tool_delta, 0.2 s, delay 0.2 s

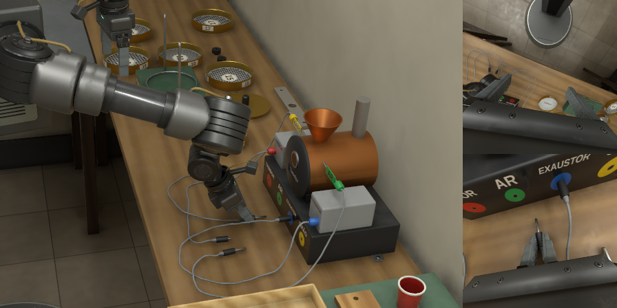R 96 1143 1492, 53 84 13, 24 0 -97, 12. L -224 780 1577, 0 100 0, -43 0 90, 110. Camera 1159, 3 54 84, 100 -5 0

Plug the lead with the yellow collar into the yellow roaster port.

R530513469501500498488 L500500500
